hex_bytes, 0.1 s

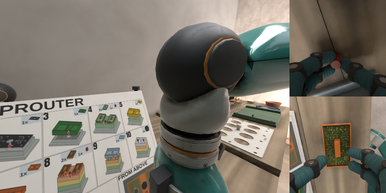R 48 226 98, 0 100 0, 52 -1 -86, 31, tips 0 -25 146, 12 23 147, -12 23 147. L -412 283 262, 0 100 0, -22 0 98, 6, tips 0 12 145, 12 -11 147, -12 -11 147. Base. Camera 312, 0 20 98, 100 0 0

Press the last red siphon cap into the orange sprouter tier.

800800800800800800C138008008008008008008008008007F97FF72D801800880FFF800800800800800800800800800800800800
